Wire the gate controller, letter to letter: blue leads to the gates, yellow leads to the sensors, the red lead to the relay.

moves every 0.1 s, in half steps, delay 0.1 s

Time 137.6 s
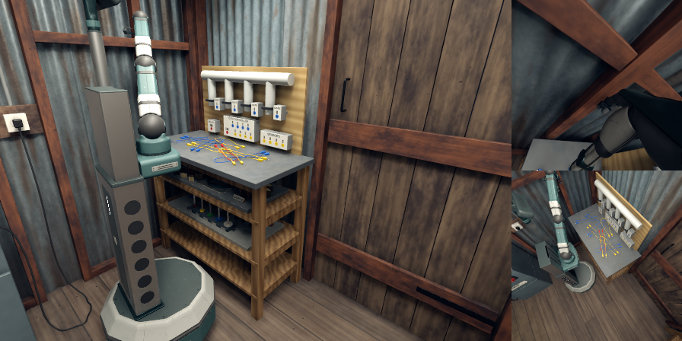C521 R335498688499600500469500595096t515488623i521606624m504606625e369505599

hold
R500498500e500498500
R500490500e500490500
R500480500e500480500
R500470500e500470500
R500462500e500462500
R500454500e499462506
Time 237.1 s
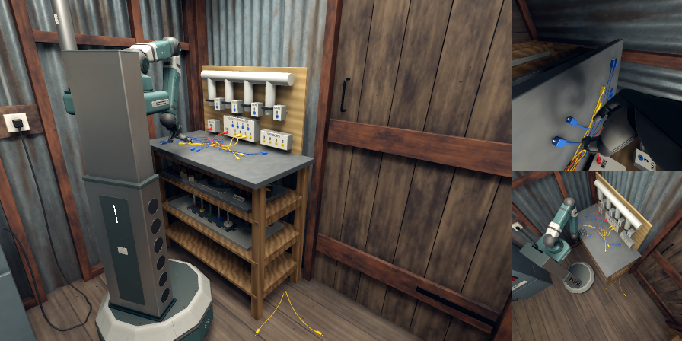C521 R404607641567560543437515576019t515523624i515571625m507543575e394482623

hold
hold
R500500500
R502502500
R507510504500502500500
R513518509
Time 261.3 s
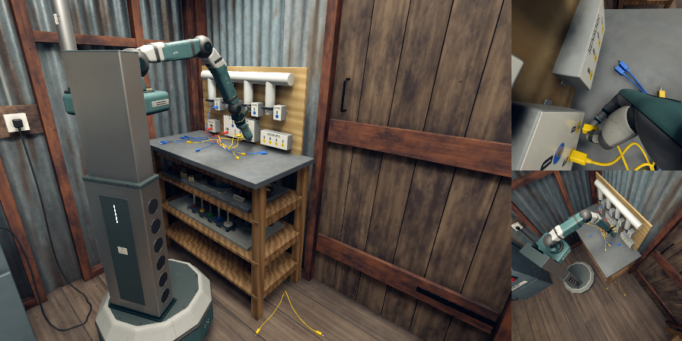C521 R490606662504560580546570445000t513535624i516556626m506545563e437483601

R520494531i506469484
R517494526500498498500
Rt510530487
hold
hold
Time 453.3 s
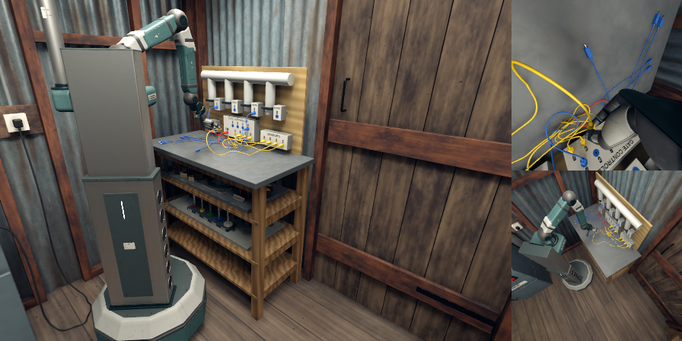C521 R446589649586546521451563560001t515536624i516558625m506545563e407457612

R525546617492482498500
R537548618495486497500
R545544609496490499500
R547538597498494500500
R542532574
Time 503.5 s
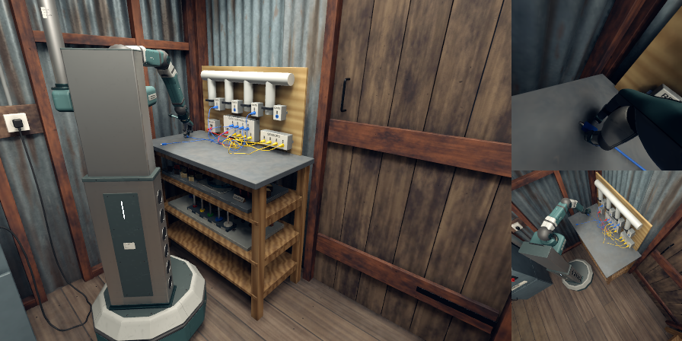C521 R383617722481598509542500591002t515534624i516558626m507544572e376497637

R506502501516532524500
R508504500524542531500
R509506498533548539500t501504499m500500498
R509508496540548543500
R509510496545544542500
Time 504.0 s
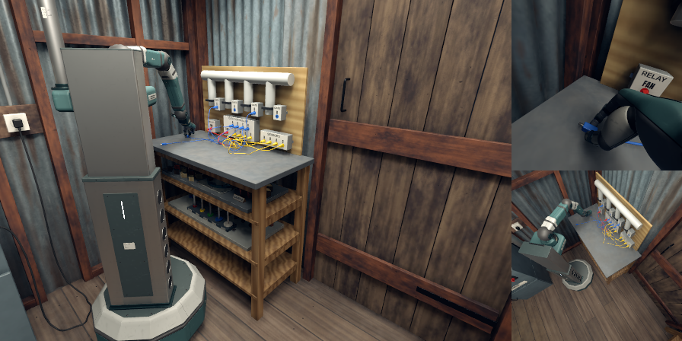C521 R385617723463583541572498569002t515534624i516558626m507544569e377500636

R507510495543534537500
R505510495535524528500
R505508497525514519500
hold
R502502500504502503500
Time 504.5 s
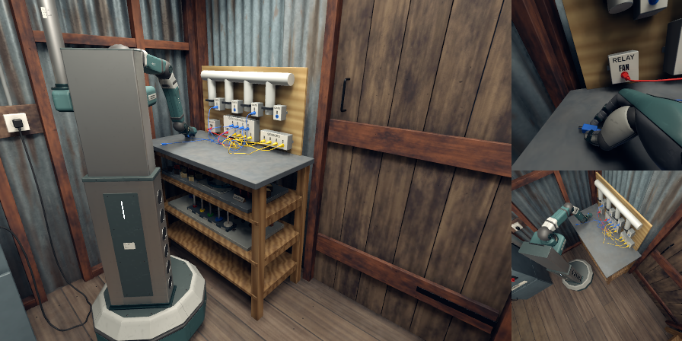C521 R385618723457559568585500553002t516534624i516558626m507544568e378509636

hold
hold
Rt500509497i501491497
Rt501515495i502485494m500500499
Rt501520493i503481492m500500497
hold
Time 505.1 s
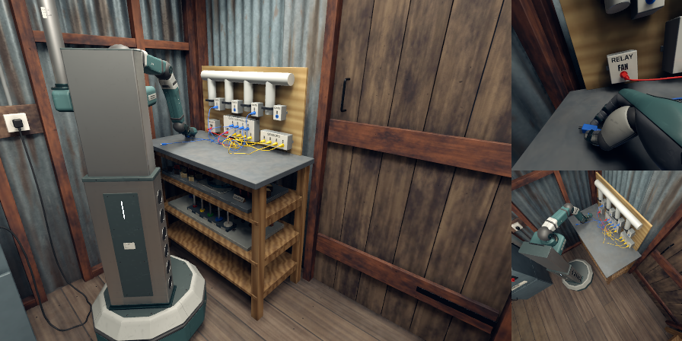C521 R385618723457559568585500553001t516534624i516557625m507544568e378509636

Rm500500497
R500498500m500500497
R500490500500502502500m500501498
R502476498501502504500
R504452493499504506500
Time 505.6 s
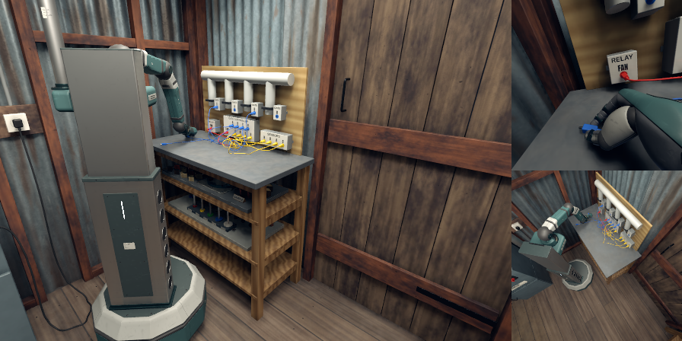C521 R386617723457559568585501553001t515535624i516557625m507545563e378507636

R504428482498506510500
R508410463497510516500
R514404444496514520500
R523406425497520524500
R534414415496526530500
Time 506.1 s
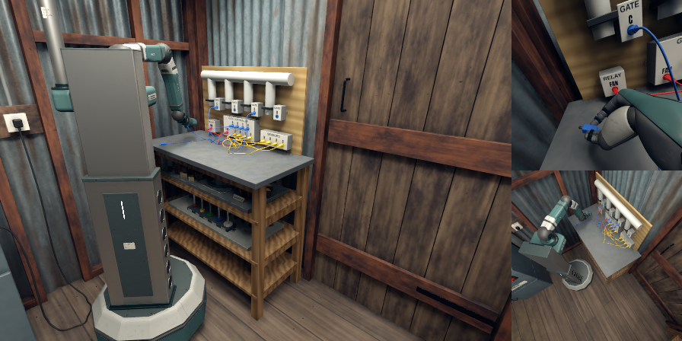C521 R388596714456555571589513544001t515535624i516557625m507545563e381480634

R553432411494536538500
R570448408493544544500
R582462407494552548500
R588468408496558550500
R590470408498562549500
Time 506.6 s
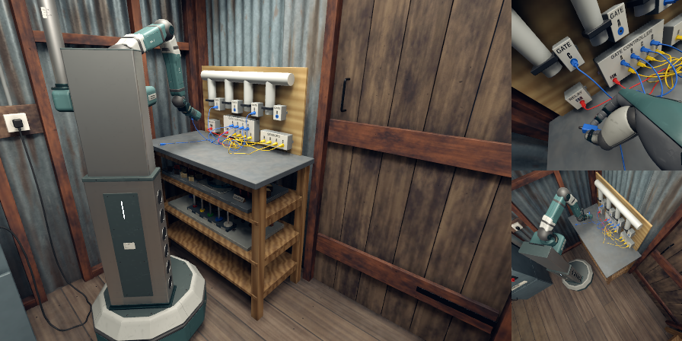C521 R406580690468544584587548508001t515535624i516557625m507545563e390459623

R592470411499562547500
R599470426500560541500
R606470450501554535500
R616468481501546527500
R623468507500536518500
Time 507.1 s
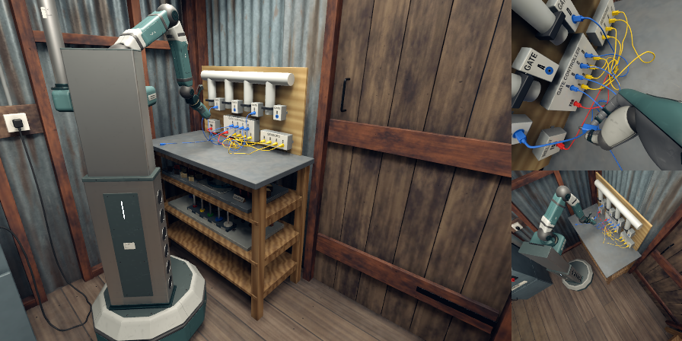C521 R432572673500537593557576469001t515535624i516557625m507545563e399448610

R616472524500526512500
R601478533500520508500
R579490534501512504500
R557500532500506502500
R536502524
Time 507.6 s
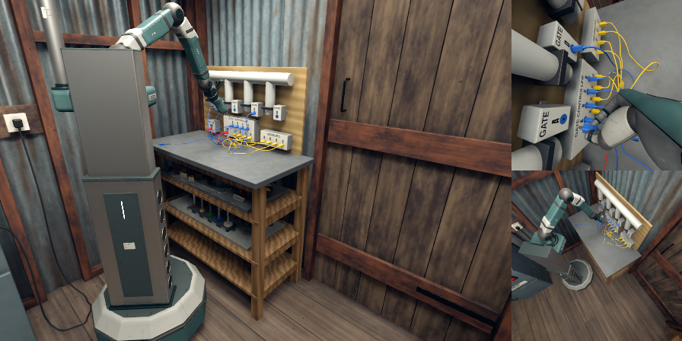C521 R458567681515538591544580460001t515535624i516557625m507545563e406451608

R520502514
R509500506
hold
hold
hold
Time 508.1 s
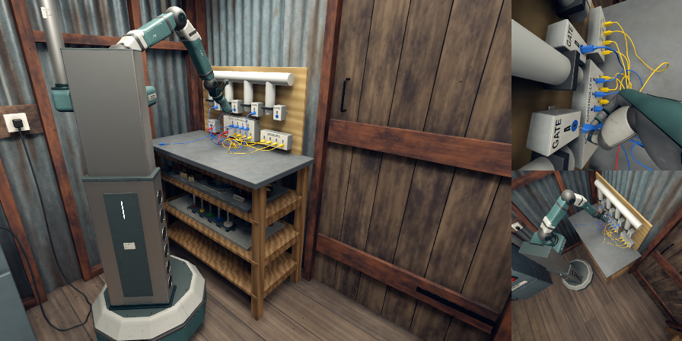C521 R461567684515538591543580459001t515535624i516557625m507545563e407453609

R504500503496500501500
R507500506491498504500
R509498508487496505500
R509498508487494505500
R505498503
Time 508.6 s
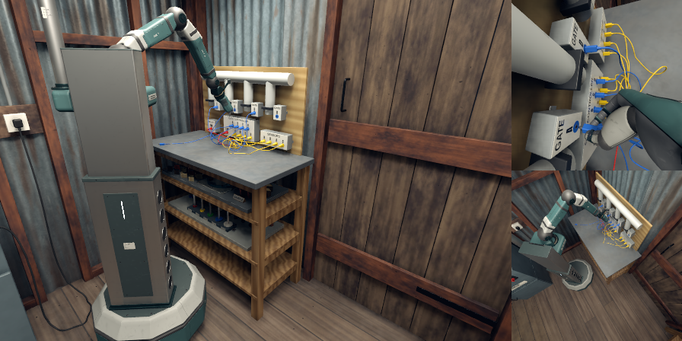C521 R463568685511546588542578454001t515535624i516557625m507545563e407453609

hold
R504498503
R505500505
R507500507
R505500505
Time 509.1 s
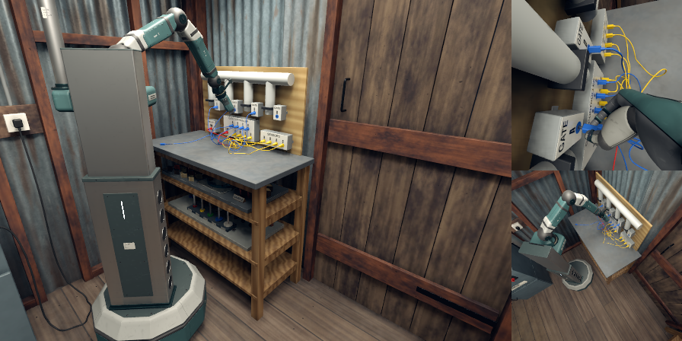C521 R464568686511547588542578453001t515535624i516557625m507545563e408454609

R504500503t503519493m500500499
hold
hold
R503498505t505527488i505473487
R506498509t505530487i506471485
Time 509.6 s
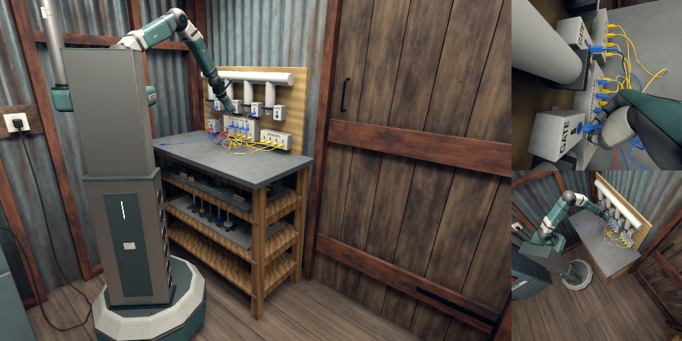C521 R464567686511547588542578453001t515535624i516557625m507545563e408454609

R512496521t505530486i506470484
R518494530
R517494528
Rt506528487
hold
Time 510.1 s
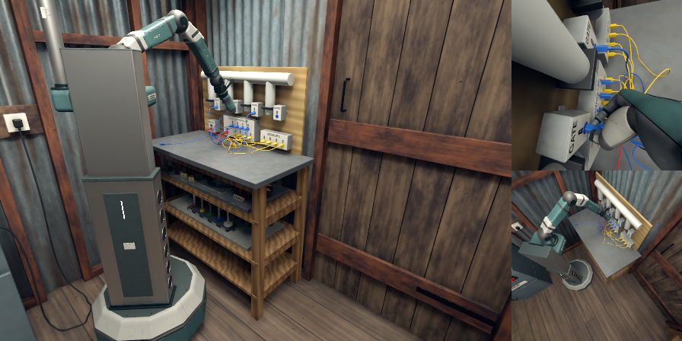C521 R466567689510547587541578453000t512537623i516558625m507545563e408456610

hold
hold
R504498509t506521491i505475489
R503500505500500500500t502507498i502491497
R501500504t500499500i500501500
R500498500t500497500i500503500
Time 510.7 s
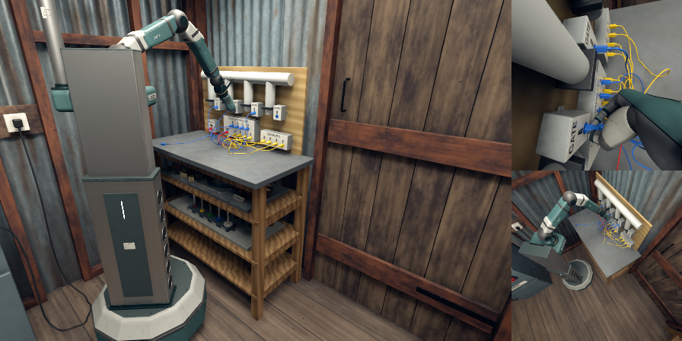C521 R466567689510548587541578452001t512536623i516560626m507545563e408456610

R499496494t500495500i499504500
R495492483t502489500i500509499m500499505
R487484465t502491501m500499504
R478480449498498498500t503495501i500504500m500499507
R457488440495490493500m499500506
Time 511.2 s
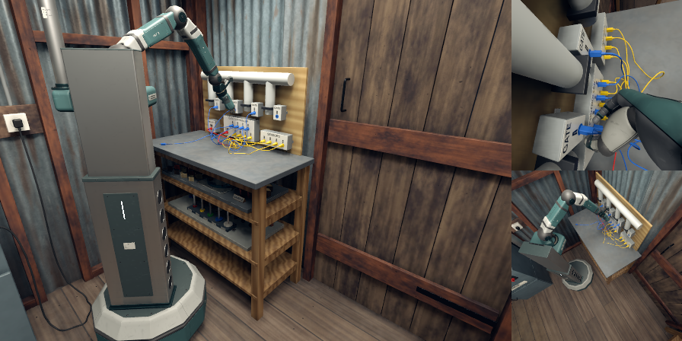C521 R464564682511548587542577452016t514526624i516569625m507544567e407450607

R434500435492480490500m499500506
R411510437489468485500m500500502
R397518442487460483500m500500502
R399522455488456481500m500500502
R406524471486452481500
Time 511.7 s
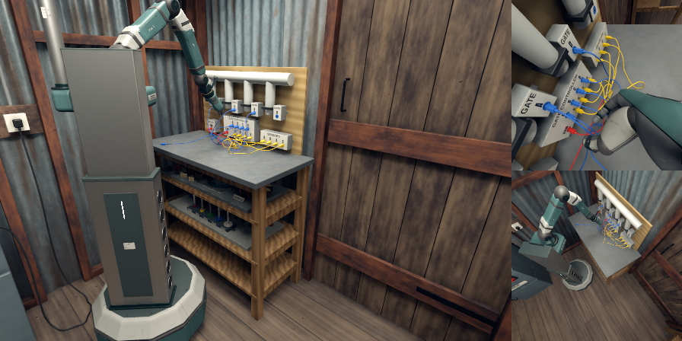C521 R441567666493555583565566462015t515526624i515569626m506543573e400441603

R418522489484448478500
R428522504484444476500
R434522513485442474500
R435520517485440472500
R435520519485440472500
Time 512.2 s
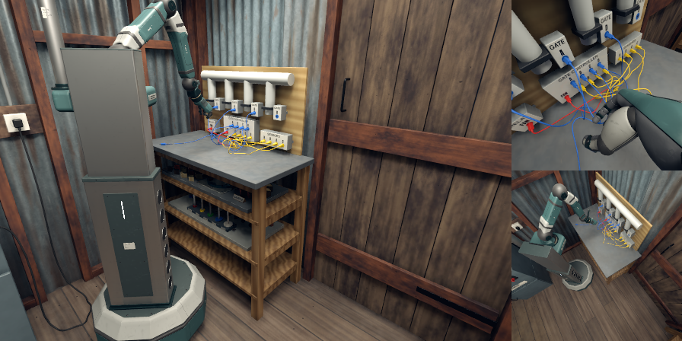C521 R421573665469571564589544494015t515526624i515569626m506543574e395442607

R433520519485440472500
R433520519487440473500
R433520519488440471500
R433520519490438471500
R431520519490438469500
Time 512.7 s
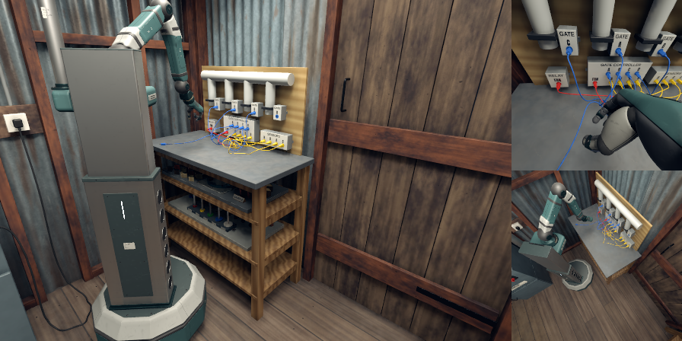C521 R404579668463586534588522541015t515526624i515569626m506543574e389445613

R431520519490438469500
R429520518490438469500
R427522518492436470500
R427522518492436468500
R427524516494436468500
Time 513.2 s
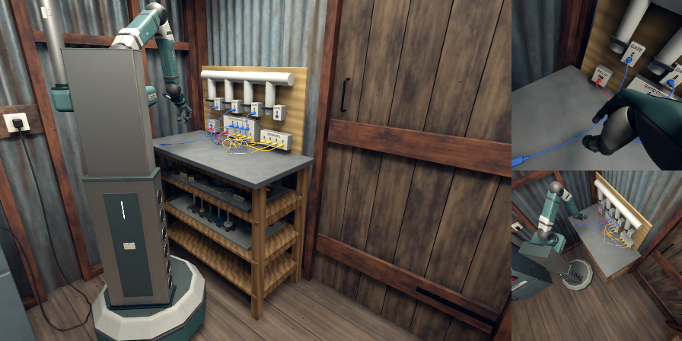C521 R387585672477597508555506583015t515526624i515569626m506543574e380448619

R426528513496438469500
R420540510496438471500
R417556506498440471500
R418568502499446475500
R425572499500454480500
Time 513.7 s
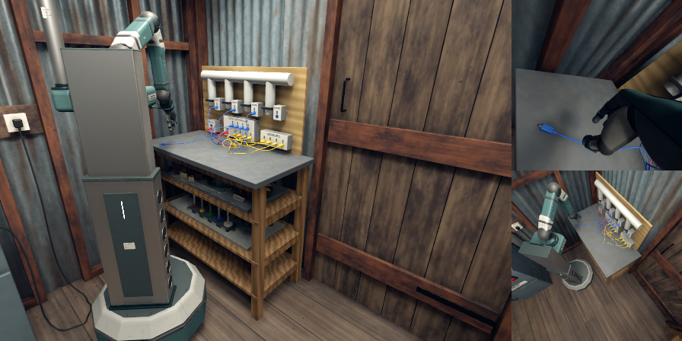C521 R368598673503600500504500600015t515526624i515569626m506543574e368459628

R444558497501466486500
R462538498502478492500
R480518498501490496500
hold
R498500500
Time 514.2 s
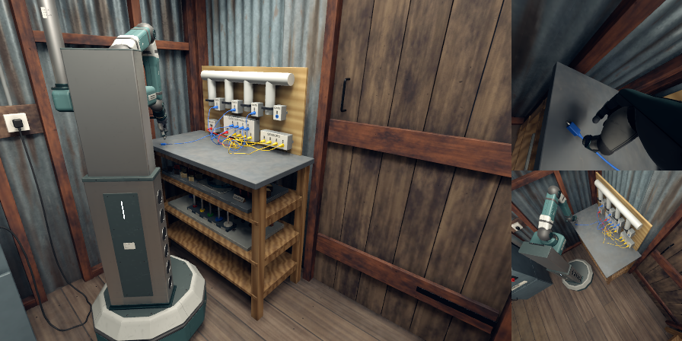C521 R360607673511599502486500599015t515526624i515569626m506543574e362467632

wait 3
R494510499500500502500
R490524498500502502500
R488540498499502504500
R486546499499502504500
R490538498
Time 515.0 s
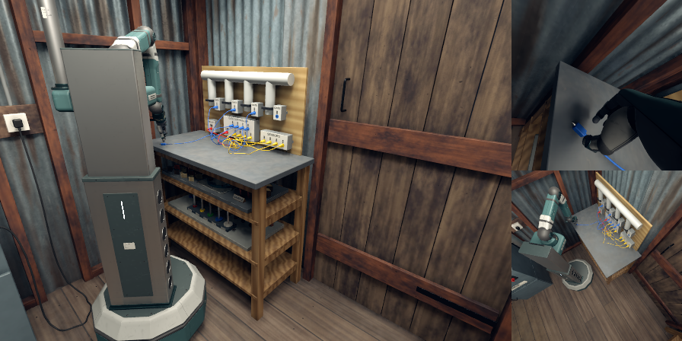C521 R358613673509600501487500599015t515526624i515569626m506543574e360474634

R496522499
R498510500
hold
hold
Rt500504500i500495500
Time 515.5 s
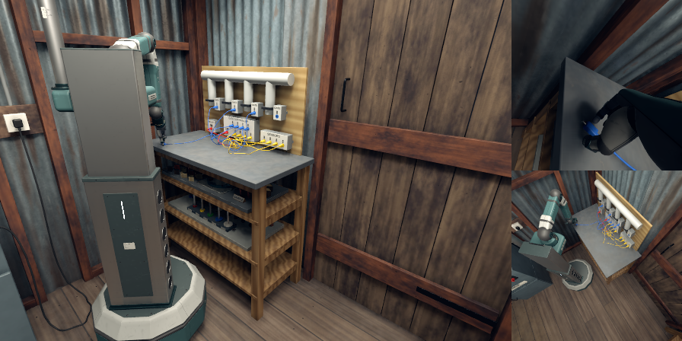C521 R356617672508600501487500599015t515526624i515568625m506543574e360477635

hold
Rt500504500i500494500
Rt500504500i500494500
Ri500494499
Rt500503500i501493499
